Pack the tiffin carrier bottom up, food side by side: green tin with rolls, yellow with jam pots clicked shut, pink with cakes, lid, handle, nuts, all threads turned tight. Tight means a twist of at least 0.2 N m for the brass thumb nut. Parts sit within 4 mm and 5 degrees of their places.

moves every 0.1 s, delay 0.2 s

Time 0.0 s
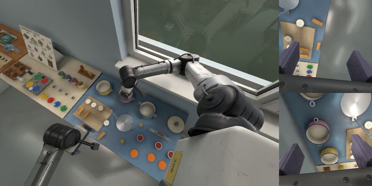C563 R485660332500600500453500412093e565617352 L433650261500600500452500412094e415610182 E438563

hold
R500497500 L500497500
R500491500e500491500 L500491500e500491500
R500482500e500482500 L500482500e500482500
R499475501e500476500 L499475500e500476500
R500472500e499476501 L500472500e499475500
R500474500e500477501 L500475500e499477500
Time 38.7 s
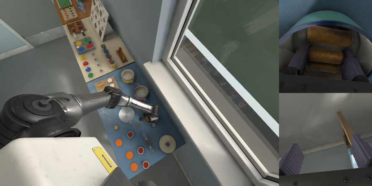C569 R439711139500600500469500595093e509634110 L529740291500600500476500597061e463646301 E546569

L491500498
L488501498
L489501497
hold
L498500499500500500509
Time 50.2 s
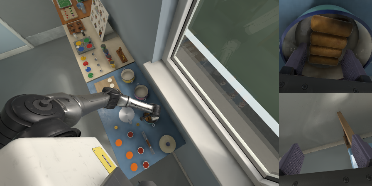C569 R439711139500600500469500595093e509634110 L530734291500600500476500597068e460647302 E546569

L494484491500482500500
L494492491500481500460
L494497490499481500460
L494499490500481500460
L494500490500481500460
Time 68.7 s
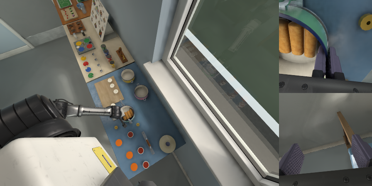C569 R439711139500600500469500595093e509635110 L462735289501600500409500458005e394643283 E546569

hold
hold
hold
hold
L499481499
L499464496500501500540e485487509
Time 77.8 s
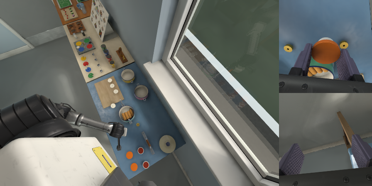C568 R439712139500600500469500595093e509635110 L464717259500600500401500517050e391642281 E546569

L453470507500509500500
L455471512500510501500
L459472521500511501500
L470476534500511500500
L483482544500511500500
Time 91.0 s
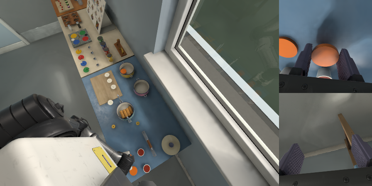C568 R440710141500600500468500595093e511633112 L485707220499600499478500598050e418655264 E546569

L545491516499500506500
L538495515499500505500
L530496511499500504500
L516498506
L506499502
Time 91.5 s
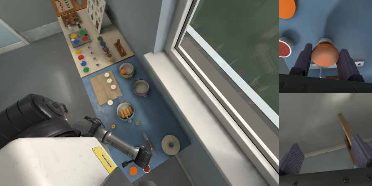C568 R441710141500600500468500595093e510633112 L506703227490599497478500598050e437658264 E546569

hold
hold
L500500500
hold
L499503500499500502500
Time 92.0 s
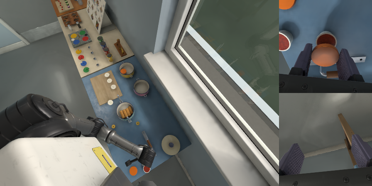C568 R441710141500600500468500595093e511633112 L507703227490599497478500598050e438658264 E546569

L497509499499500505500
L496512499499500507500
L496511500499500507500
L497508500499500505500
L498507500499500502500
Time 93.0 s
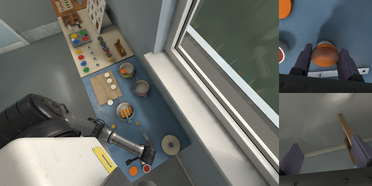C568 R441710141500600500468500595093e510633112 L504709227481598495478500598050e438658262 E546569

L498504499503500486500
L499506500503500489500
L500510500
L500510500
hold
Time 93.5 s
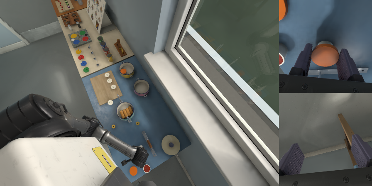C568 R440710141500600500468500595093e511633112 L503711226500600500478500598050e431657264 E546569

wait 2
L500503500
L500493500
L500483500
L500476501e500499504
L500481501
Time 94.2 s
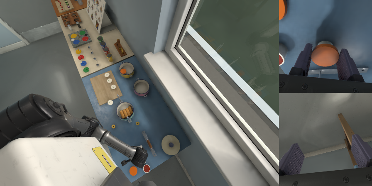C568 R441710141500600500468500595093e511633112 L503709226500600500478500598050e431657264 E546569

L500490500
L500497499
hold
hold
hold
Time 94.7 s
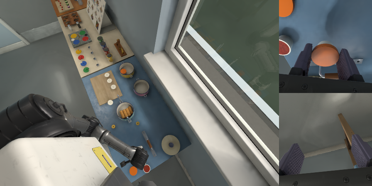C568 R441710141500600500468500595093e510633112 L503703226500600500478500598050e431657265 E546569

L484497511500502500500
L467495521500504500500
L454494529500505500500
L452493531500506500500
L452492531500506500500e456479538
L452492531500506500500e457475539
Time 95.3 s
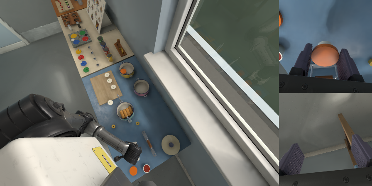C568 R440710141500600500468500595093e510633112 L492701234500600500482500598050e420655273 E546569

L451492531500506500500e458470538
L452493532500506500500
L456493536500506500500
L460494540500506501500
L465495545500507501500
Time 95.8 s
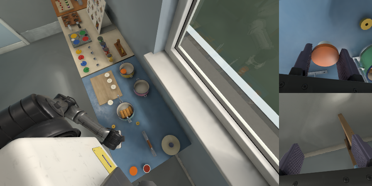C568 R441710141500600500468500595093e511633112 L464697252500600500494500600050e394636296 E546569

L471497549500507500500
L478497554500506500500
R500500500 L484498556500506500500
L489499557500506500500
L491500557500506500500
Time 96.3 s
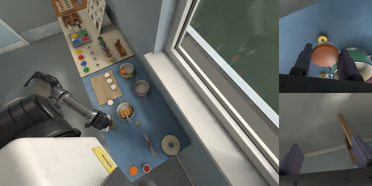C568 R441710141500600500468500595093e511633112 L449694277500600500506500600050e384613316 E546569

L492500557500506500500
L492500557500506500500
L492500558501506500500
L493500558501506500500
L496500558500506500500
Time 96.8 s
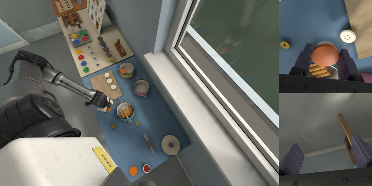C568 R441710141500600500468500595093e510633112 L444694306500600499517501599050e383597326 E546569

L500500558500506500500
L506500557500506500500
L513499556501507500500
L521499553501507500500
L528500550500507500500
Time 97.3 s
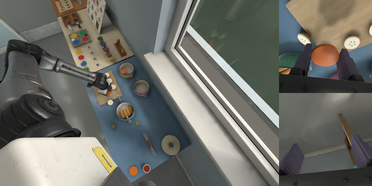C568 R441710141500600500468500595093e510633112 L444694336500600499528501596050e386593331 E546569

L533500547500506500500
L537500545500506500500
L539500543501506500500e536521510
L540500543501506500500
L539499543501506500500
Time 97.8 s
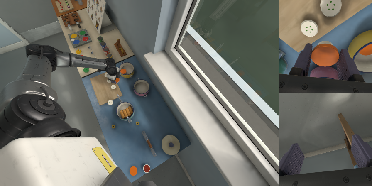C568 R441710141500600500468500595093e510633112 L458694359500600499538501593050e396602334 E546569

L538500542500506500500
L533500537501505500500
L527500529501504500500
L515500516
hold
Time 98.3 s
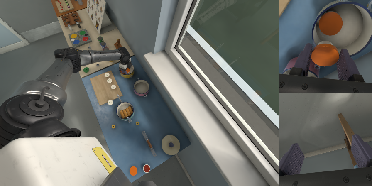C568 R441710141500600500468500595093e510633112 L479694382500600500548500588050e423612339 E546569

L499501500
L499501500
hold
hold
hold
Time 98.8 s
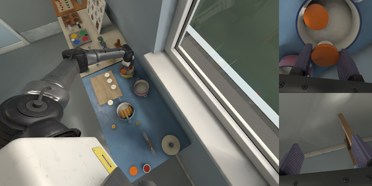C568 R441710141500600500468500595093e510633112 L482695385500600500549500587050e425612339 E546569

L500511500
L501522500500501500500
L501528499
L500525500
L499520501
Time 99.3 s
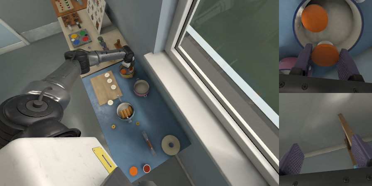C568 R441710141500600500468500595093e510633112 L482699385500600500549500587050e427615338 E546569

L500515500
L500509500
L500505500500500500510
L500501500500500500504
hold
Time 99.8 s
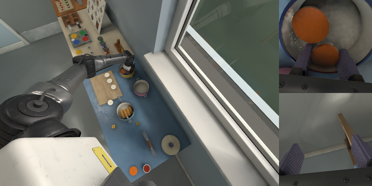C568 R441710141500600500468500595093e510633112 L482709385500600500550500587050e433619335 E546569

L499501500
hold
hold
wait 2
L500482499
L501464496500500500512
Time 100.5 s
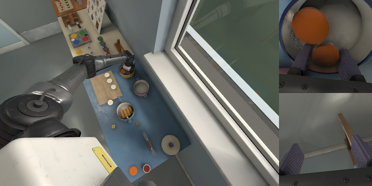C568 R441710141500600500468500595093e510633112 L482709385500600500550500587054e433620335 E546569

L504461481500503500500
L509474462500507500500e472486504
L514489447499509500500e480493500
L515497443499509500500
L515499442499509500500
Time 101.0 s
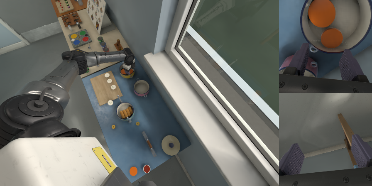C568 R440710141500600500468500595093e510633112 L484696377500600501554500584065e422613338 E546569

L514500442500510500500
L515500442500510500500
L515500442499510500500
L516500443499510500500
L515500443500510500500
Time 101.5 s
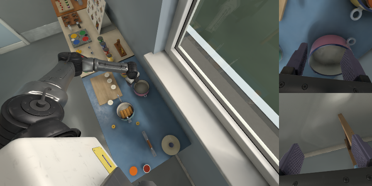C568 R441710141500600500468500595093e510633112 L492695348500600501567500574066e418615335 E546569

L515500442500509500500
L515500442499509500500
L515501443499510500500
L515501443500510500500
L514500443500510500500
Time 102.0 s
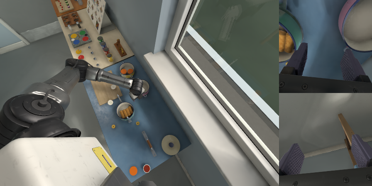C568 R441710141500600500468500595093e510633112 L500695315500600500580500560066e425625330 E546569

L515500443500509500500
L515500444500509500500
L515500443500510501500
L512500442500510501500
L510502442500510500500e528518477
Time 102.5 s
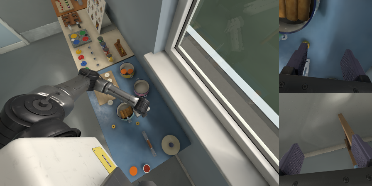C568 R441710141500600500468500595093e510633112 L508695286500600500589500545066e437636320 E546569

L505503441499510500500
L501504442499510500500
L495506442500510500500
L490508443500510500500
L485509444500510500500
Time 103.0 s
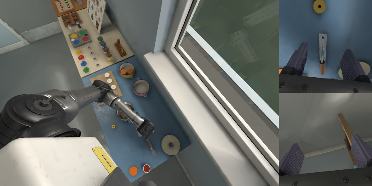C568 R441710141500600500468500595093e510633112 L511696255500600500596500528066e449645306 E546569

L482509445500510500500
L480510446500509500500
L479510446500509500488
L479510446500510500500
L480510447499510500500
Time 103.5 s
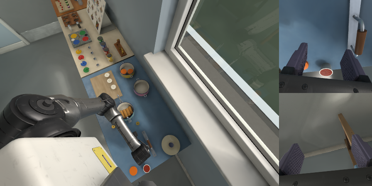C568 R441710141500600500468500595093e510633112 L503700229500600500599500513066e452651293 E546569

L482509453499508500510
L485507463500506500506
L491503479500504500500
L497501493
hold
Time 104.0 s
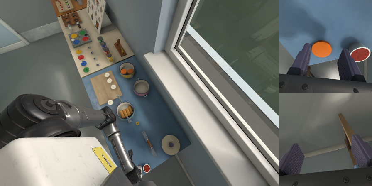C568 R441710141500600500468500595093e510633112 L494705204500600500600500498054e454656275 E546569

hold
hold
hold
hold
L500513494
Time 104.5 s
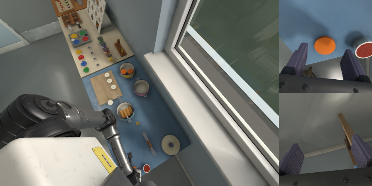C568 R441710141500600500468500595093e510633112 L493705202500600500600500496066e454656274 E546569

L500525488
L500528488
L501522493
L500513498
hold
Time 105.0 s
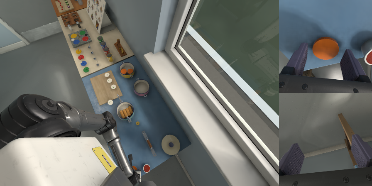C568 R441710141500600500468500595093e510633112 L493715199500600500600500496066e454656270 E546569

hold
L500500500500500500460
L501500501500500500460
L500500500500500500460
L500500500
hold
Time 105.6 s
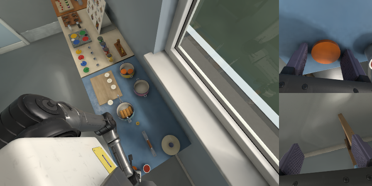C568 R441710141500600500468500595093e510633112 L493717198500600500600500496066e454657269 E546569

L500500500500500500460
L500500500500500500490
L500500500500500500490
L500500500500500500490
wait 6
L504481500
L511464501502500500500
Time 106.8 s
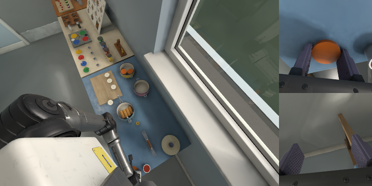C568 R441710141500600500468500595093e510633112 L493717198500600500600500496050e454657269 E546569

L529466502504500500500
L545479503506500500500
L550489503507500500500
L542493502506500500500
L523496501
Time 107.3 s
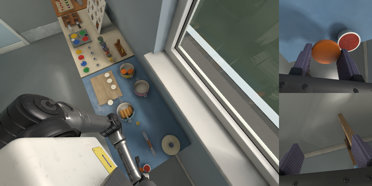C568 R441710141500600500468500595093e510633112 L506704199500600506600500496050e462655267 E546569

L508498500501500499500
L500500501
hold
L500501501501500500500
L500506502504500500500
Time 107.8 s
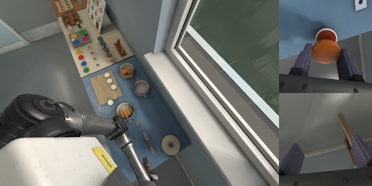C568 R440710141500600500468500595093e510633112 L515703200500599510600500496050e470653263 E546569

L500511504507500500500
L499512504507500500500
L500510503505500500500
L500509502503500500500
L500507502
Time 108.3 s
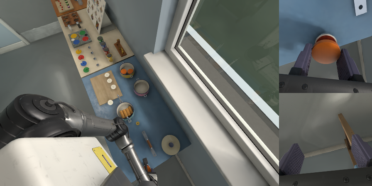C568 R441710141500600500468500595093e510633112 L515708201500598520600500496050e471653261 E546569

L500504504
L500502507
L500501507494500500500e498501514
L500502504489500500500e495501518
L500503503486500500500
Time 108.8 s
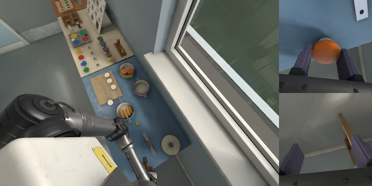C568 R441710141500600500468500595093e510633112 L515710203500598520600500496050e471653262 E546569

L500504501486500500500
L500507500491500500500
L500510500
L500510500
hold
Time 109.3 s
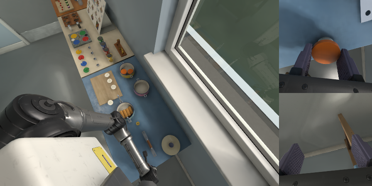C568 R441710141500600500468500595093e510633112 L515711204500600500600500496050e468653269 E546569

hold
L500507500
L500498500
L500488500
L500479500
L500477500
L500485500
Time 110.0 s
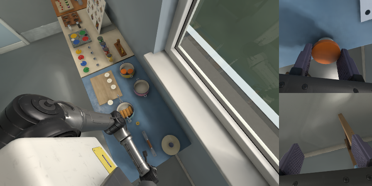C568 R441710141500600500468500595093e510633112 L515708204500600500600500496050e468653270 E546569

L500494500
L500499500
hold
L500498502
L497488514
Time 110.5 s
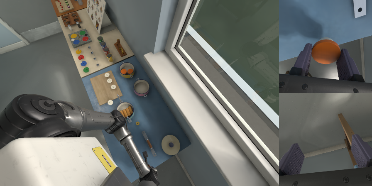C568 R441710141500600500468500595093e510633112 L515703204500600500600500496050e468653271 E546569

L494476528
L492469538500499501500
L492466542
L491464542
L491464543
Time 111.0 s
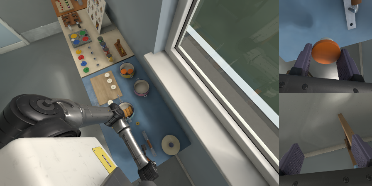C568 R441710141500600500468500595093e510633112 L512691218500600500600500497050e464652284 E546569

L491464543
L491464543
L492464543500499500500e501477546
L491465543e510465556
L491467546e511454562
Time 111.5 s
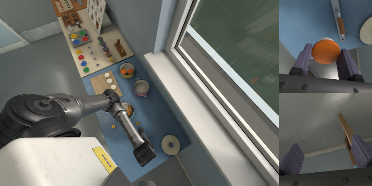C568 R440710140500600500468500595093e511633112 L507672240500600500600500497050e460645304 E546569

L490471548e503449560
L489478551e486453552
L489485553
L489494554
L489501555500499500500
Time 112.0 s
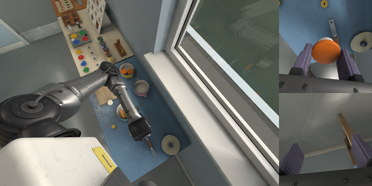C568 R441710141500600500468500595093e510633112 L502659265500600500600500498050e457622332 E546569

L489508555
L489513554e451477514
L489516553e455480508
L489516553
L489515553501499500500
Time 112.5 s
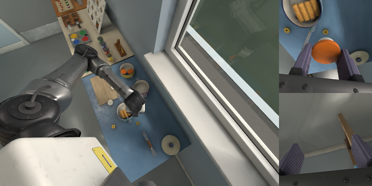C568 R441710141500600500468500595093e510633112 L496663293500600500600500498050e432608342 E546569

L489516553
L489516553
L489516553
L489515553
L489515552
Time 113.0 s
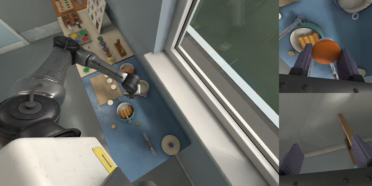C568 R441710141500600500468500595093e510633112 L491672321500600500600500499050e417599344 E546569

L489515552500499500500
L489516553
L489516553
L490515553
L490515553
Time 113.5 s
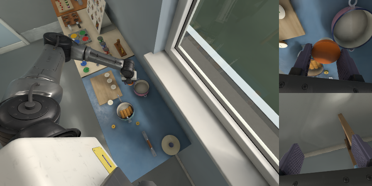C568 R441710141500600500468500595093e510633112 L485680348499600500600501500050e413595344 E546569

L489516552
L489516552
L489516552
L490515553501499500500
L490515552e526510502
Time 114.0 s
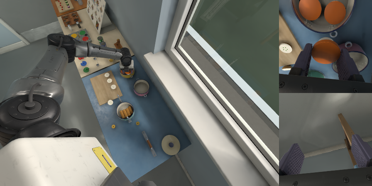C568 R441710141500600500468500595093e510633112 L479688375500600500600500500050e418598344 E546569

L491513545
L493510536
L496507519
L499503506
hold
